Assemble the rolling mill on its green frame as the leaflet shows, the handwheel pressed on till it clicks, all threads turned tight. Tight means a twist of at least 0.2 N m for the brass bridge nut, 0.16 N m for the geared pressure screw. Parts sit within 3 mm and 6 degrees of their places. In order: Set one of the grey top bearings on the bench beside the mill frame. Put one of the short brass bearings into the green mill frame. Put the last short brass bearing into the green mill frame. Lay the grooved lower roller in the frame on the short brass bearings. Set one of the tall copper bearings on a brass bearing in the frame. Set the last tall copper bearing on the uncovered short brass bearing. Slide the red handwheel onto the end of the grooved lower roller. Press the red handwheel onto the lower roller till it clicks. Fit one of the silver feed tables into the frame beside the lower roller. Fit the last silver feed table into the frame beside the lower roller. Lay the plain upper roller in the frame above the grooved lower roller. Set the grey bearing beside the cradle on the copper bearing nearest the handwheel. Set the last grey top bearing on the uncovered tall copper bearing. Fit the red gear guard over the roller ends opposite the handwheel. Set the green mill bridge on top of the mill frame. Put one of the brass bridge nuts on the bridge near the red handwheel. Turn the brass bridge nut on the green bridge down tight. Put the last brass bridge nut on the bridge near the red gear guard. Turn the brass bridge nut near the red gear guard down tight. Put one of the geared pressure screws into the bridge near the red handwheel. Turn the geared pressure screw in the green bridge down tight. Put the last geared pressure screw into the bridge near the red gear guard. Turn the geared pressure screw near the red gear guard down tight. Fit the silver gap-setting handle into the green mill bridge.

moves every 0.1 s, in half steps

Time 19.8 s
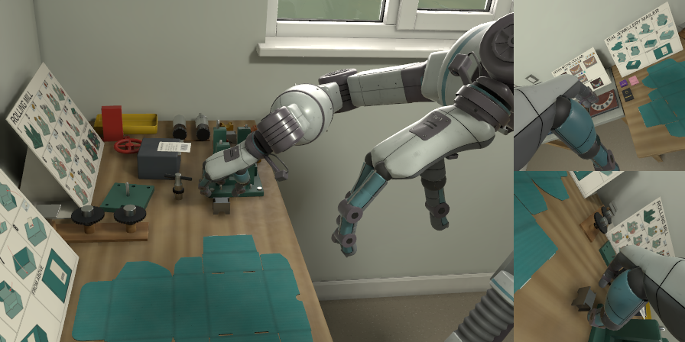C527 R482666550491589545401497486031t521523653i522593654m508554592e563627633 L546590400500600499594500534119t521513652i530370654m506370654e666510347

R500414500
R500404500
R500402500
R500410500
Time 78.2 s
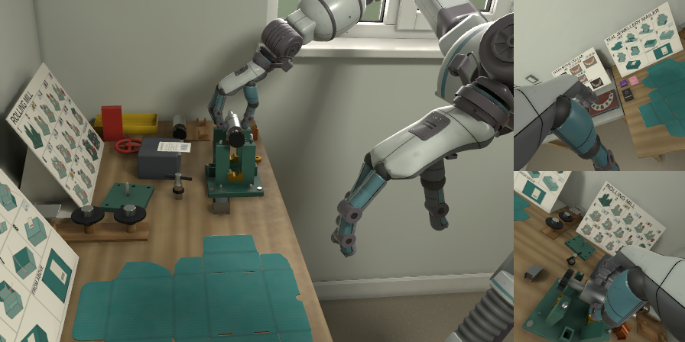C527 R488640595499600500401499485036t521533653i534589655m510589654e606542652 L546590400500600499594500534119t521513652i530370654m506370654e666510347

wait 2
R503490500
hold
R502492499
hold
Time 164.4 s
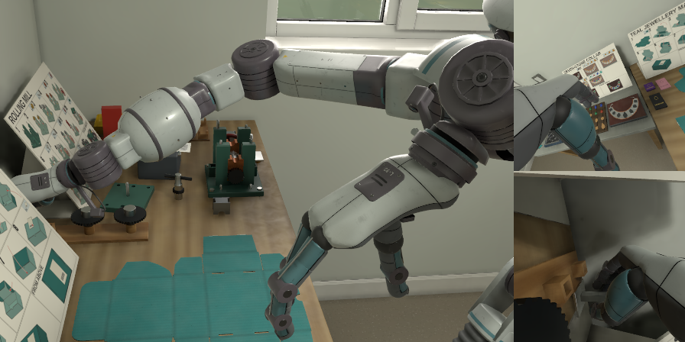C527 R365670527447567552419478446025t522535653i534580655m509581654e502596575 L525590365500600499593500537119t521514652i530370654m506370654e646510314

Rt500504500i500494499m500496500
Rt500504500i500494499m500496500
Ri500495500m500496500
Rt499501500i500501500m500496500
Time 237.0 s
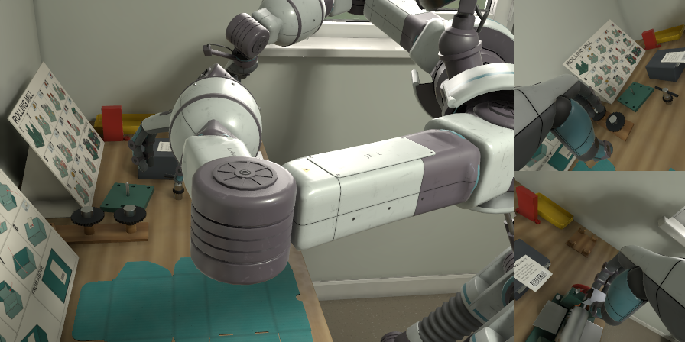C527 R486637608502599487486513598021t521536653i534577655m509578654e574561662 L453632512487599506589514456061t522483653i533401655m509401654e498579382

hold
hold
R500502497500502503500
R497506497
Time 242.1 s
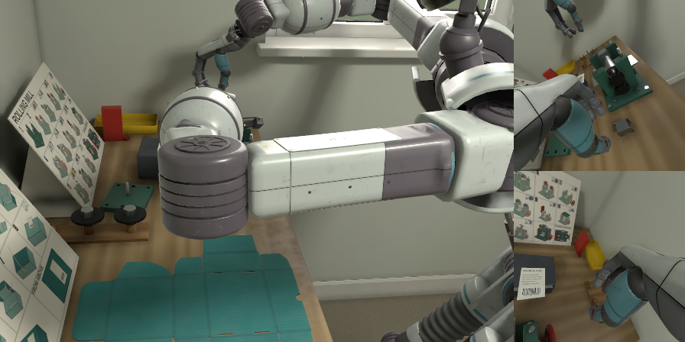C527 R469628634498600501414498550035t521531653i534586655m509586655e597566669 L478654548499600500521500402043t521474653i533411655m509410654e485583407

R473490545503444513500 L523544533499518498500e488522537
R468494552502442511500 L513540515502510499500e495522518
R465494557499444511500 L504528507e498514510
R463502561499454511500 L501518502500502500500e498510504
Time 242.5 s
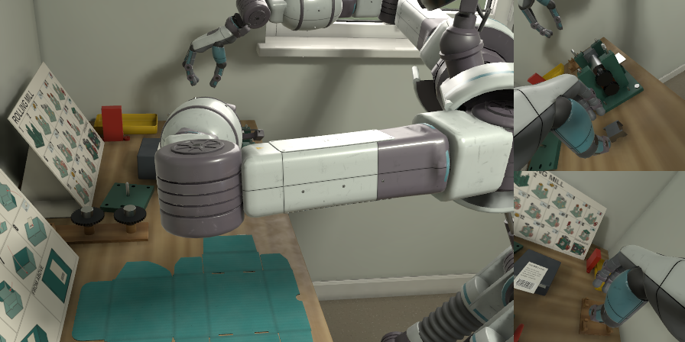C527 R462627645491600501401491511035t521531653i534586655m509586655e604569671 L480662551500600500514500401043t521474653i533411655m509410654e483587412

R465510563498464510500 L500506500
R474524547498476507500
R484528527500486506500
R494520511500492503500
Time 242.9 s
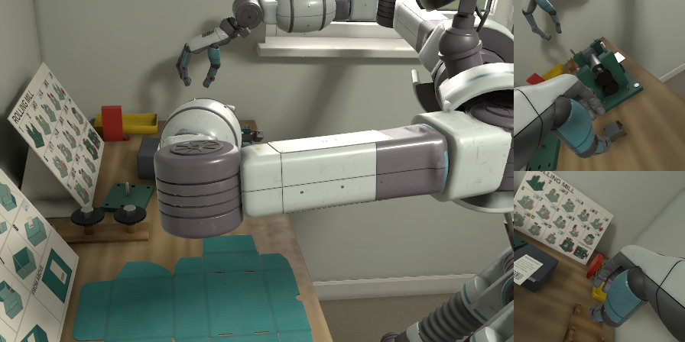C527 R456632654487599499401487494035t521531653i534586655m509586655e602572671 L480662551500600500514500401043t521474653i533411655m509410654e483587413

hold
hold
hold
L507514502
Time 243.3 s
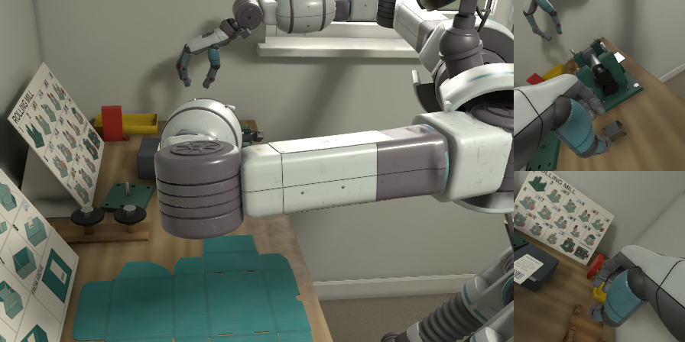C527 R456632654486599499401486493035t521531653i534586655m509586655e602572671 L481662551500600500514500401043t521474653i533411655m509410654e483587413

L514528501499500498500
L514536501
L507534502
L503530500
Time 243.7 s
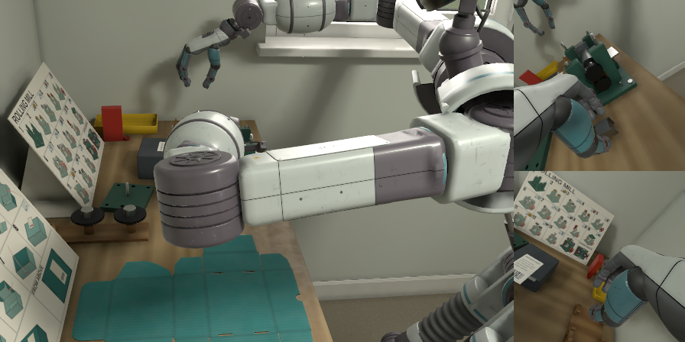C527 R456632654486599499401486494035t521531653i534586655m509586655e602572671 L483670551500600500514500401043t521474653i533411655m509410654e483592414

L500520500
L500510500
hold
hold
Lt500496500i500504500m500503501
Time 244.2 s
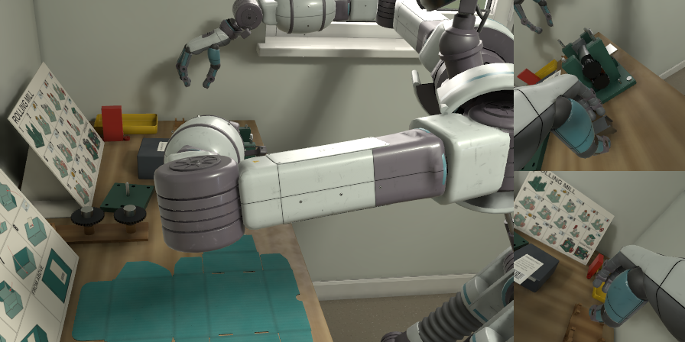C527 R456632654486599499401486494035t521531653i534586655m509586655e602572671 L483672551500600500514500401043t521474653i533411655m509410654e483594414

Lt500494500i500506500m500504501
Li500506500m500505500
Lt500495500i500506500m500506500
Lt500496500i500506500m500506500
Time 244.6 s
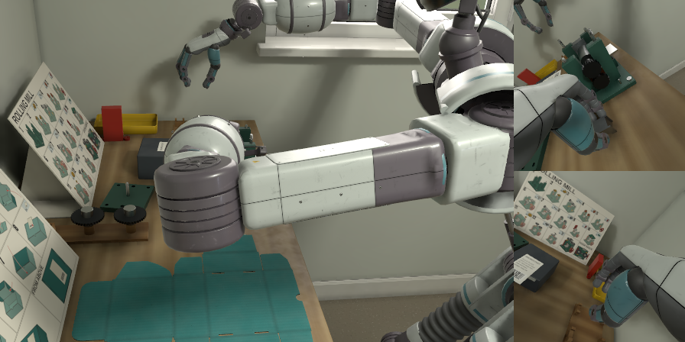C527 R456632654486599499401486494035t521531653i534586655m509586655e602572671 L483672551500600500514500401029t521467653i533419655m509417655e483594414

Lt500496500i500501500m500505500
Lt500496500m500506500
Lt500495499i500505499m500503499
Lt502483495i499511497m499508496
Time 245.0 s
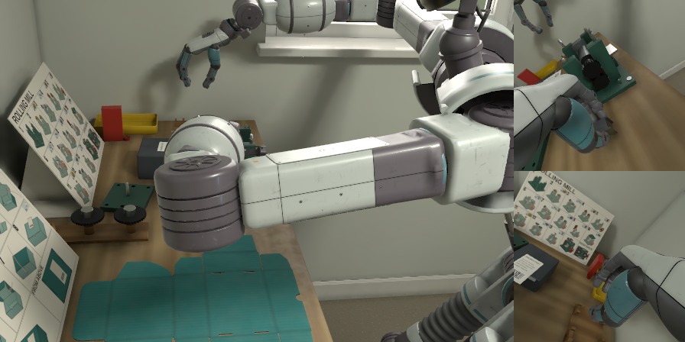C527 R456632654486599499401486494035t521531653i534586655m509586655e602572671 L483672551500600500514500401024t521465653i534421655m509420655e483594414

Lt503472490i498516495m499513493
Lt503468488i498516494m499515493
L500500500i498517495m499515494
hold
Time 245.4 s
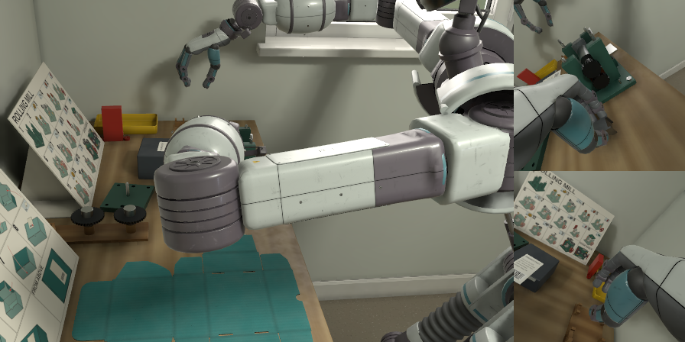C527 R456632654486599499401486494035t521531653i534586655m509586655e602572671 L483672551500600500514500401021t521463653i534422655m509421654e483594414

hold
Li497517494
L500492500
L500478500
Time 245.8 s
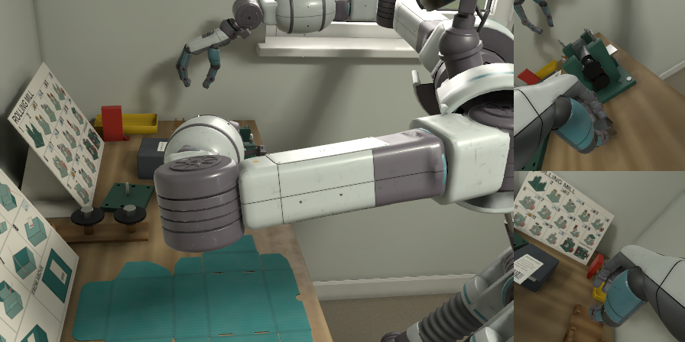C527 R456632654486599499401486494035t521531653i534586655m509586655e602572671 L483671551500600500514500401021t521463653i533422655m509421654e483593414

L501460502e499472498
L501446504e497462500
L501432507e497460503
L503426513e497460508
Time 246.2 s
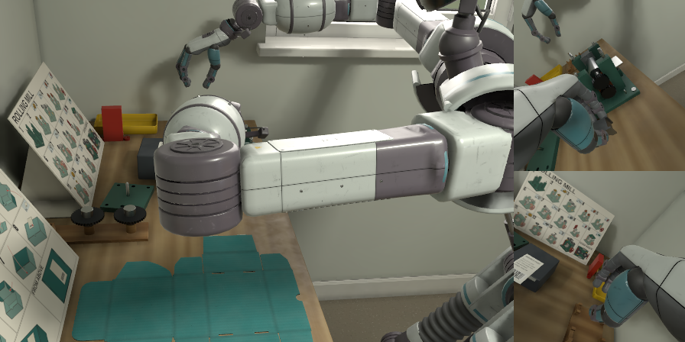C527 R456632654486599499401486494035t521531653i534586655m509586655e602572671 L483659552500600500514500401021t521463653i533422655m509421654e482587413

L505418527e493454519
L510416545500498500500e489452539
R500502503 L513424560e487458554
L516436573e486464569
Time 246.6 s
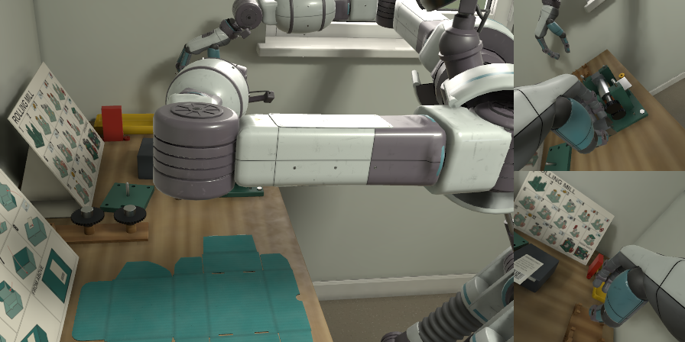C527 R456631654486599499401486494035t521531653i534586655m509586655e602572671 L486642563500600500515500401021t521463653i533422655m509421654e480577421

L518454575e488470577
L518466572501498502500e490478567
L514472562e493484559
L515484551e495492552
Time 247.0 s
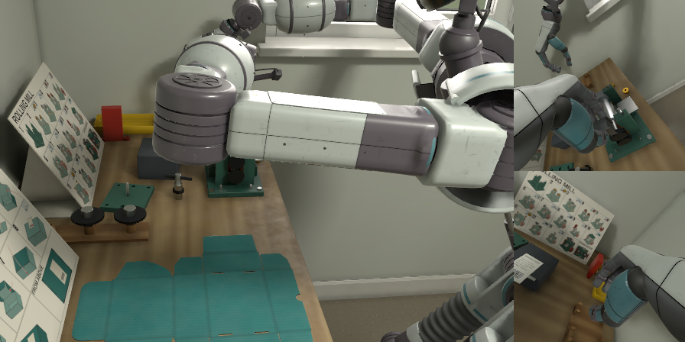C527 R456632654487599499401486494035t521531653i534586655m509586655e602572671 L490635577500600500516500401021t521463653i533422655m509421654e478572437

L510490539
L505504524
L502510511
hold
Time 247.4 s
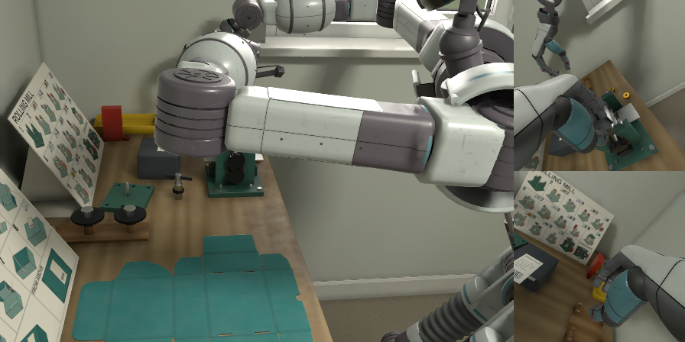C527 R456632654486599499401486494035t521531653i534586655m509586655e602572671 L491636582500600500516500401021t521463653i533422655m509421654e478572443

hold
hold
hold
L500502500500498497500
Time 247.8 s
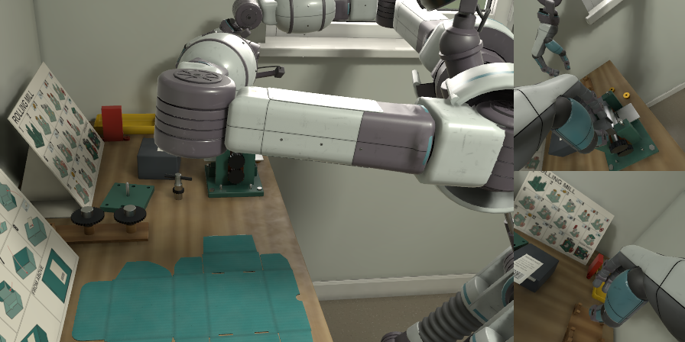C527 R456632654486599499401486494035t521531653i534586655m509586655e602572671 L491636582500600500516500401021t521463653i533422655m509421654e477572443

L497506500503496495500
L497506500
L499506498
L502506499
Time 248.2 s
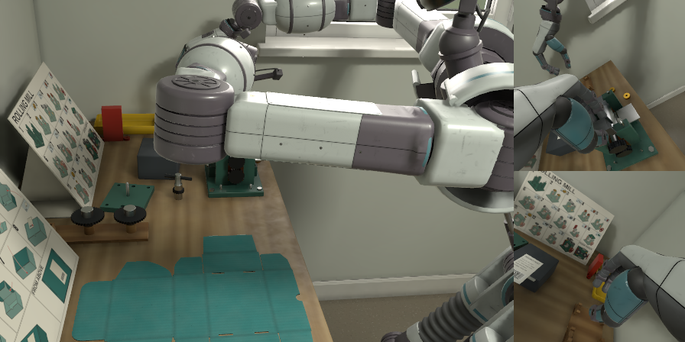C527 R456632654486599499401486494035t521531653i534586655m509586655e602572671 L490637582502600502517501402021t521463653i533422655m509421654e477574442

L502506499
L500504500
L500504500
L500506500
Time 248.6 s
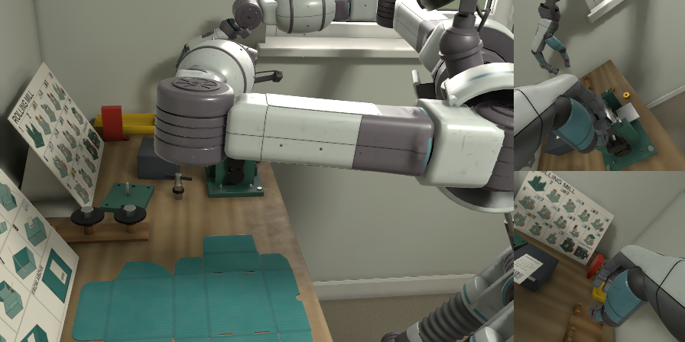C527 R456632654486599499401486494035t521531653i534586655m509586655e602572671 L490639582502600502517501402021t521463653i533422655m508421654e477575442

L502506499
hold
L500500500
hold
hold
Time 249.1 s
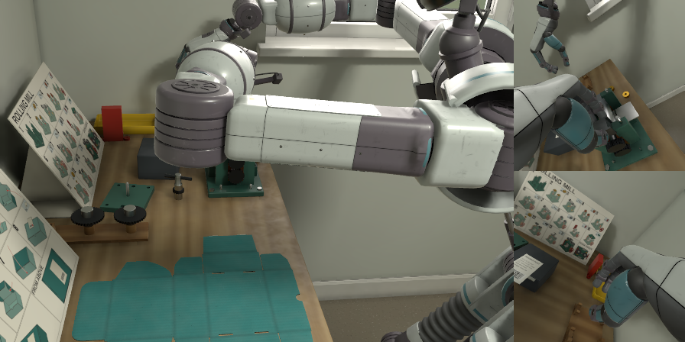C527 R456632654486599499401486494035t521531653i534586655m509586655e602572671 L490640582502600502517501402021t521463653i533422655m508421654e477576442

L500506500
L500516500
L500522500499500498500
L501524502e500506506
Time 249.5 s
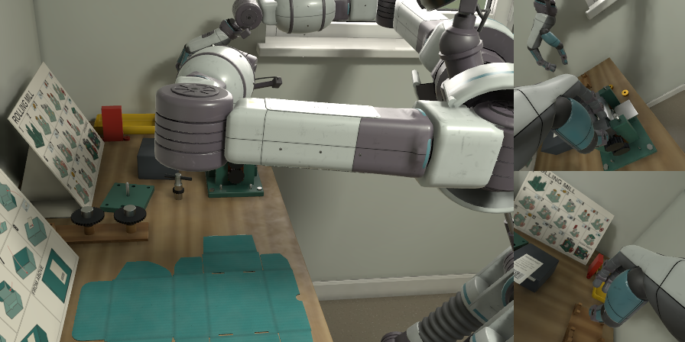C527 R456632654486599499401486494035t521531653i534586655m509586655e602572671 L490643582502600501517501402021t521463653i533422655m508421654e477578442

L503520500
L502514499
L502510499
L500506500
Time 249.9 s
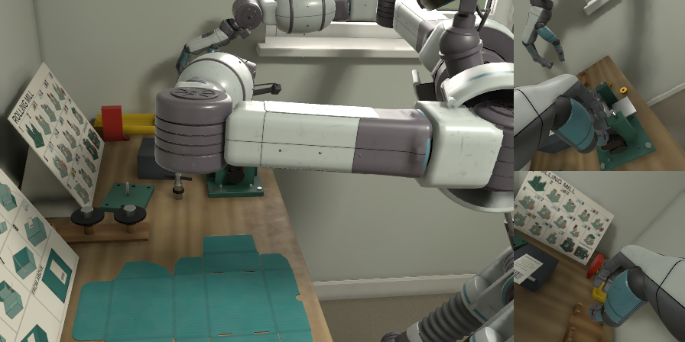C527 R456632654486599499401486494035t521531653i534586655m509586655e602572671 L490647582503600501517501402021t521463653i533422655m508421654e477579443

L501502502
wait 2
Lt502477493i498514496m500511496
Lt501492498i499505499m500504499
Lt500501500i500499500m499500500
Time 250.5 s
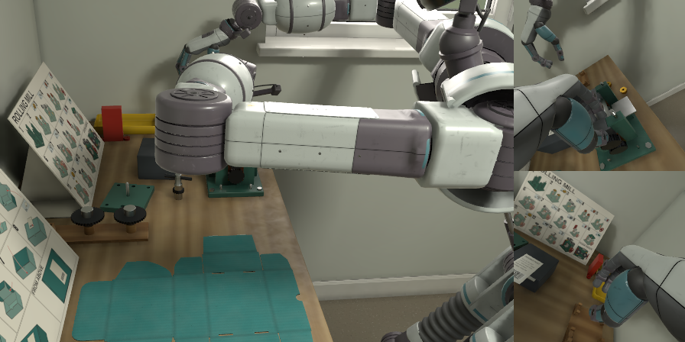C527 R456632654486599499401486494035t521531653i534586655m509586655e602572671 L490647582503600501517501402022t521463653i533422655m509421655e477580443

L502496499m500499500
Li500499500
Lt500500499i500499500m500499500
Lt500502500i500497500m500497500
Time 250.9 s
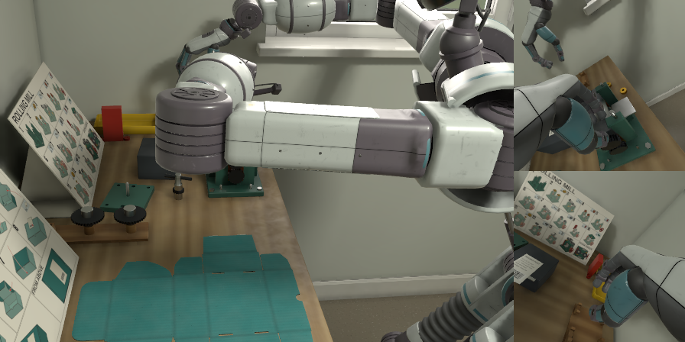C527 R456632654486599499401486494035t521531653i534586655m509586655e602572671 L491646582503600501517501402025t521465653i533420655m509419655e477579443

Lt500506500i500494499m500494499
Lt500505500
Lm500498500
hold
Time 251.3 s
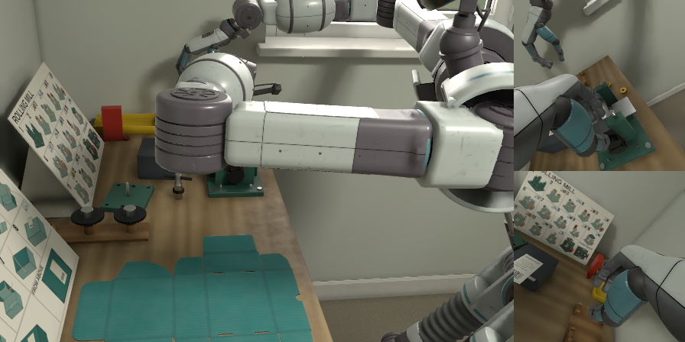C527 R456632654486599499401486494035t521531653i534586655m509586655e602572671 L490646582503600501517501402036t521470653i533414654m509414654e477579443

Rt500495501i499506501m499495497
Rt500482503i496520503m498480483
Rt500467501i494529501m498471463
Rt500465498i491533497m500476453 Lt501500501
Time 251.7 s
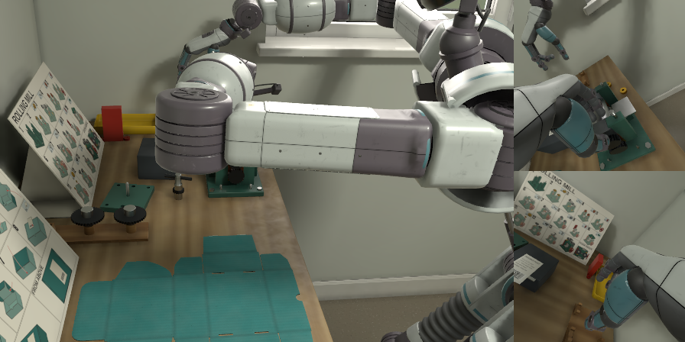C527 R456632654486599499401486494060t521505656i529612657m507559625e602572671 L490646582503600501517501402036t521470653i533414654m509414655e477579443

Rt501474496i493523495m501492464
Ri494512496m501498482
Rm501498492
Rm500499494
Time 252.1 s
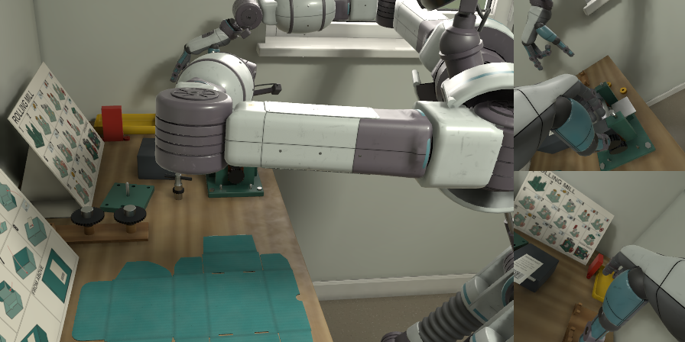C527 R456632654486599499401486494084t522487652i522629652m508553596e602572671 L490646582503600501517501402036t521470654i533414654m509414655e477579443

Rt499505501i499495501
R487500498t500509501i500489502m500501498 L500488500
R469502498502500499500t500511501i500486502 L500470500
R449504497504498499500t500510500i500488501 L491458487501498502500
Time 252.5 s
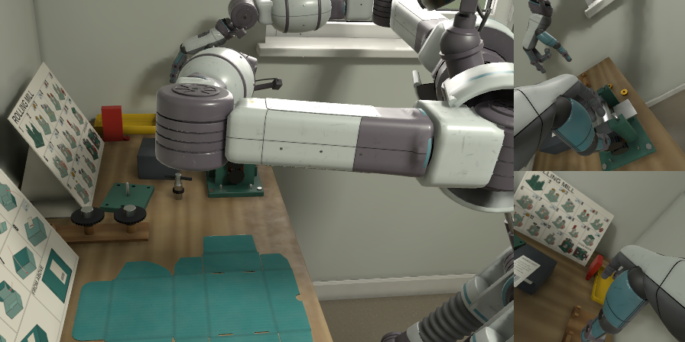C527 R452632654487599500401487493068t522497653i522616655m508554593e599571670 L491642582502600501517501402036t521470654i533414654m509414655e477578442

R435506496504498499500t500510500i500489500e431484486 L482456468
R418504495506496498500t500510500i500495500e414480477 L470460444502494499500
R405502495510494496500t500506500i500495500e397480468 L461466425503492500500e512480420
R391508494516492494500t500501500i500498500e382484457 L452474409504488502500e518488402
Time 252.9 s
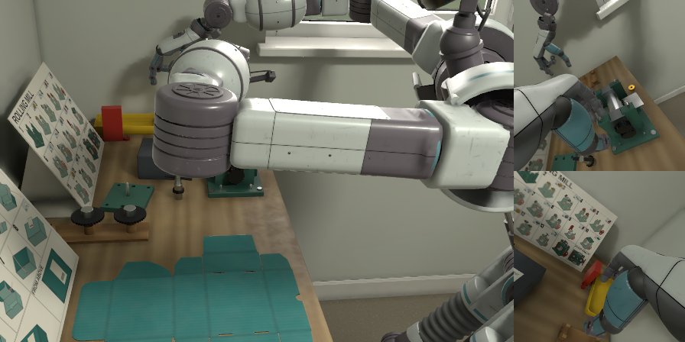C527 R434633654490599504401490489053t522507653i522607655m508554593e580567666 L483634569501600503522503403036t521470654i533414654m509414655e479573430

R379508492522490494500t500509500i501489500m500500498e368488443 L446472399504482502500e525490393
R374512490522490494500t500502500i500499500m500501500e364498430 L445476392504478502500e531496387
R376512492523490496500m500500501e368506422 L443478390505476503500e539498386
R390520496520492496500m500500501e379518420 L445484389507474505500e546502388
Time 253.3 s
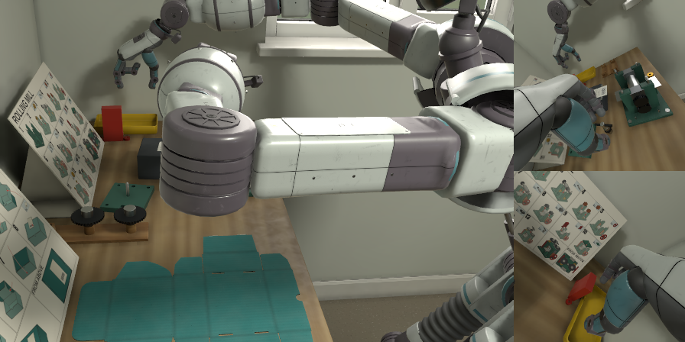C527 R407636653494598518402498480049t522510653i522605655m508554593e551567651 L471629545498600508539508408036t521470654i533414654m509414655e486573405

R401520496514494498500e396526421 L443480390507474505500e551500394
R421528498511496501500e415532431 L449486396505478503500e551504407
R438534499 L452494403503484503500e549504417
R459532502504500502500 L457500415501488504500
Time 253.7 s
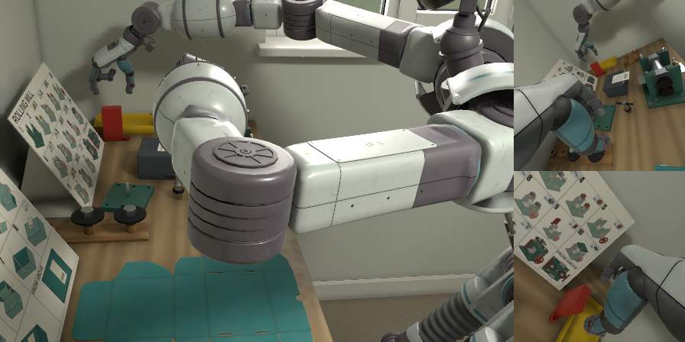C527 R391642652495597523403500478050t522509653i522606655m508554593e531574635 L459627523493599511552513415036t521470654i533414654m509414655e497573383

R481534503504500502500 L461508428501492502500
R495524504 L471520446500496500500
L482528465500496500500
L493522483
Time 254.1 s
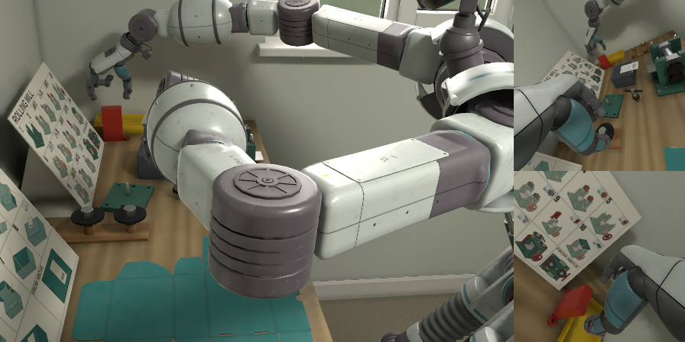C527 R390645653494597525403500478050t522509653i522606655m508554593e528577632 L454631512493599512555514418036t521470654i533414654m509414655e503577374

L498510494
hold
hold
R502510496
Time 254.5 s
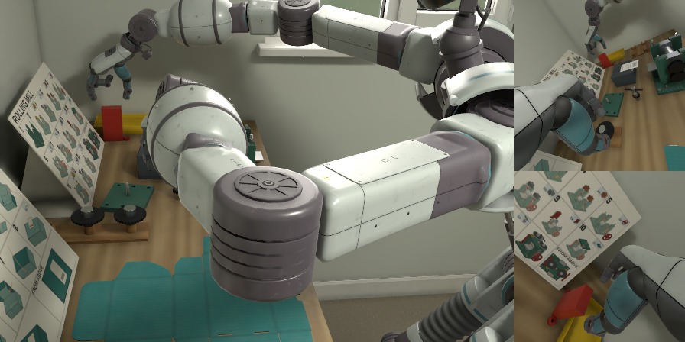C527 R390646653494597525403500478050t522509653i522606655m508554593e528577632 L453632512493599512555514418036t521470654i533414654m509414655e504577374

R505522490 L500500500
R506530489502500499500
R506530492
R505528496
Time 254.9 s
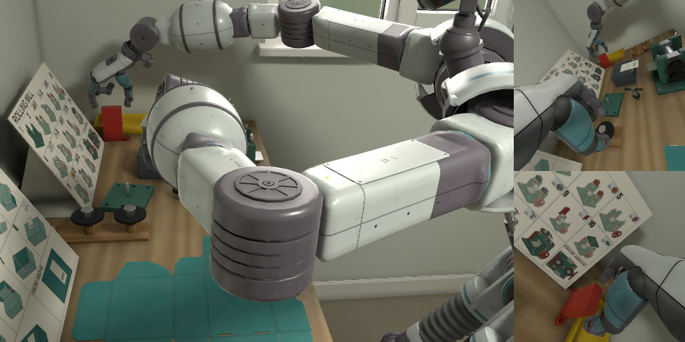C527 R391652651495596526403500478050t522509653i522606655m508554593e529579633 L453632512493599512555514418036t521470654i533414654m509414655e504577374

R502526499
R500520500500502500500
R500514500
R500508500
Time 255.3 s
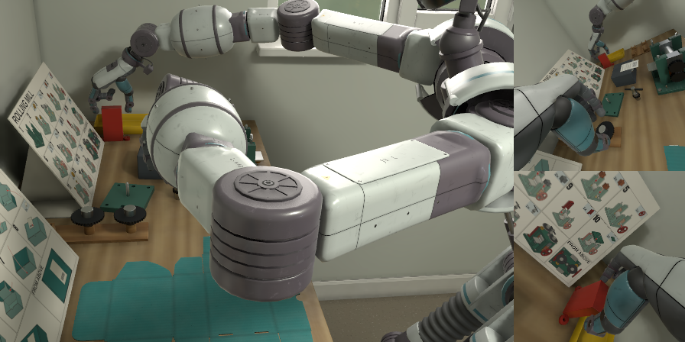C527 R391656651495596526402501479050t522509653i522606655m508554593e529581633 L453632512493599512555514418036t521470654i533414654m509414655e504577374

hold
hold
Rt500503500i500498500
Rt500506500i500495500
hold
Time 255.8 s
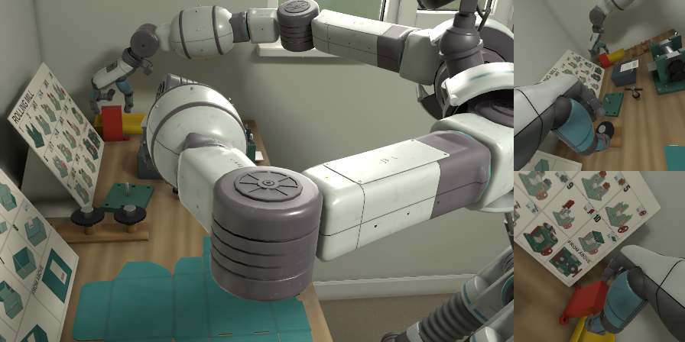C527 R391656651495596526402500479045t522513653i522602655m508554593e529582633 L453632512493599512555514418036t521470654i533414654m509414655e504577374

Rt500505500i500495500
Rt500504500i500495500
Rt500504500i500495500
Rt500504500i500495500
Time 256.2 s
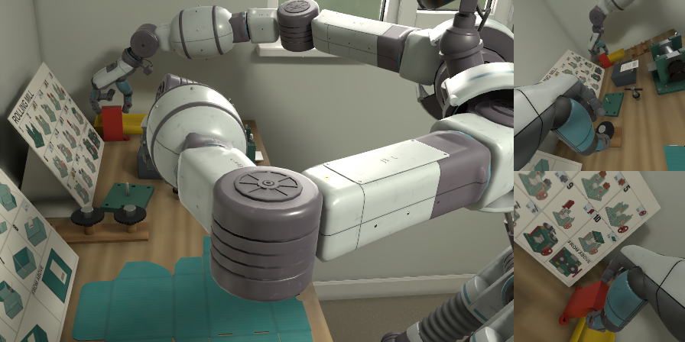C527 R391656651495596526402500479037t522518653i522597655m508554593e529582633 L453632512493599512555514418036t521470654i533414654m509414655e504577374

Rt500504500i500501500
Rt500504500i500495500m500500499
Rt501516498i502483498m500500496
Rt502527495i504470494
Rt503532493i505468492m500500496
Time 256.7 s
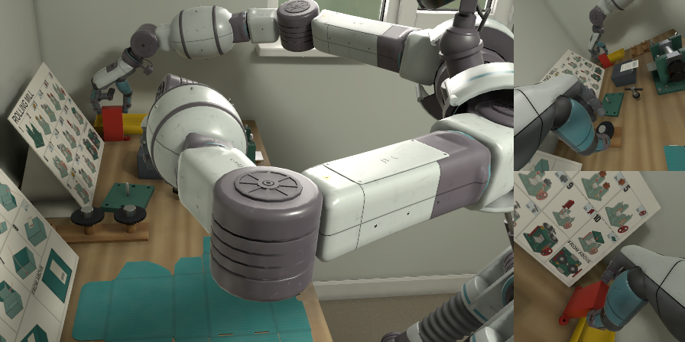C527 R391656651495596526402500479034t522520653i522594655m508554590e529582633 L453632512493599512555514418036t521470654i533414654m509414655e504577374

Rt503534492i505466491m500500496
Rm500500496
Rm500500496
Rm500500496
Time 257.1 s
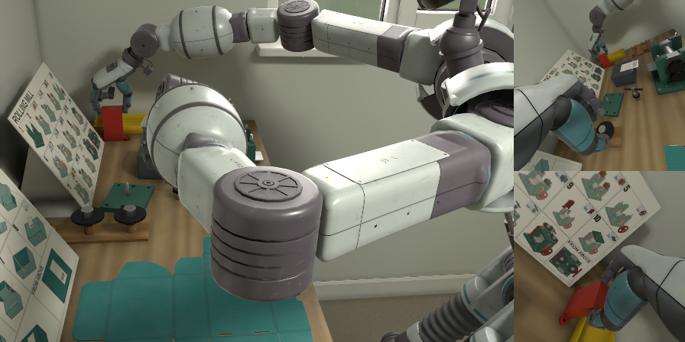C527 R391656651495596526402501479033t522521653i522594655m508555584e529582633 L453632512493599512555514418036t521470654i533414654m509414655e504577374

hold
R500496500m500500496
R500482500
R500464500e500478503
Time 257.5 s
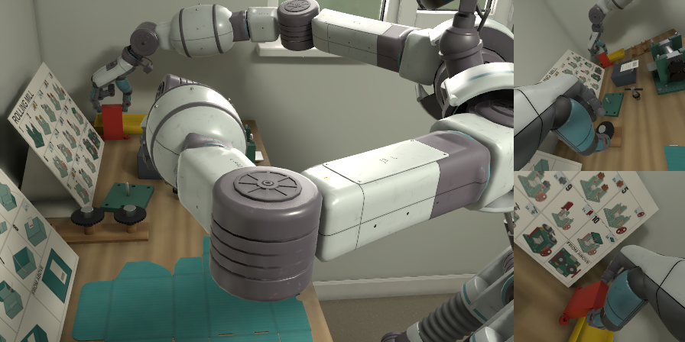C527 R391654651495596526402501479033t522521653i522594655m508555580e529581633 L453632512493599512555514418036t521470654i533414654m509414655e504577374

R502446499t502534492m500501498e504468505
R502434499e503464503
R500420500e504464502
R499408498500498500500e502458499
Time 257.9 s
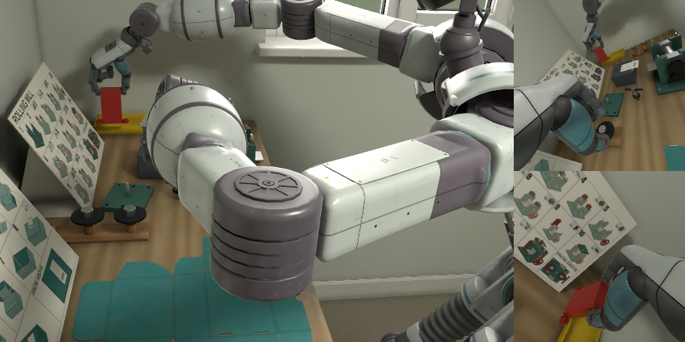C527 R391638650495596526402500478034t522521653i522594655m508556578e530573634 L453632512493599512555514418036t521470654i533414654m509414655e504577374

R499400498e502454496
R499394498e502454493
R499402498e499462490
R499412498e498466489
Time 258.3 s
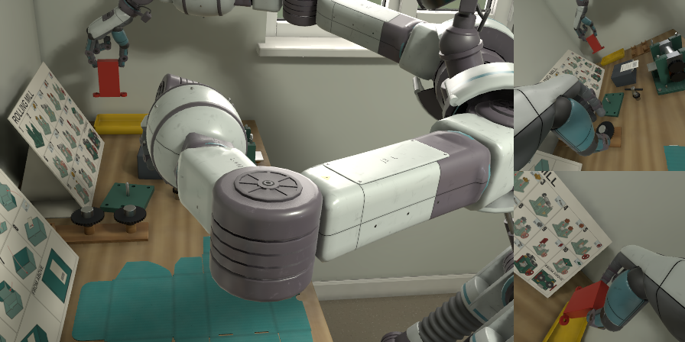C527 R391617650494596526403500478034t522521653i522594655m508556578e531564633 L453631512493599512555514418036t521470654i533414654m509414655e504577374

R500430500e498470489
R500442500e499474490
R499462498e496484493 Le502492499
R499484498e495494494
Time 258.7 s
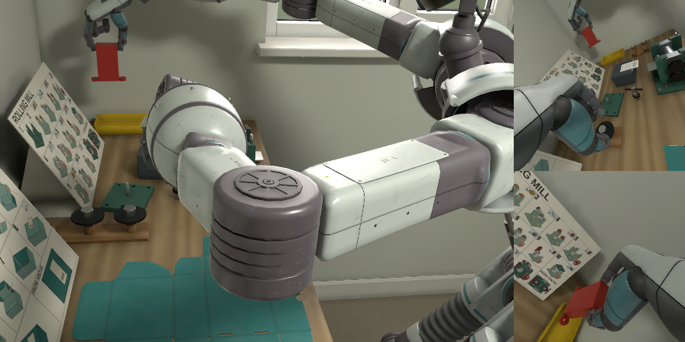C527 R391606650494596526403500478034t522521653i522594655m508556578e530559631 L453632512493599512555514418036t521470654i533414654m509414655e504577374

R500498500e497496497
hold
R500498500498500501500
hold
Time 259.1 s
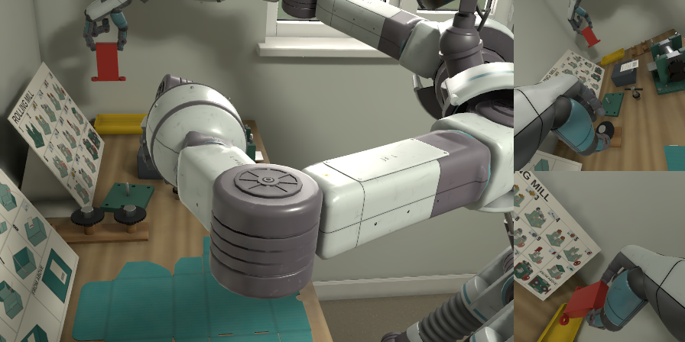C527 R391606650494597525403500478034t522521653i522594655m508556578e530558631 L453632512493599512555514418036t521470654i533414654m509414655e504577374

L500498500
L500490500
L500484500
L500488500
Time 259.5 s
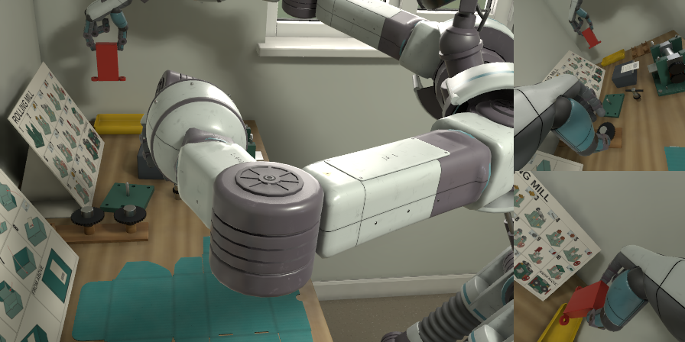C527 R391606650494597525403500478034t522521653i522594655m508556578e530558631 L453629512493599512555514418036t521470654i533414654m509414655e504576374

hold
hold
hold
B497496502
B492490504
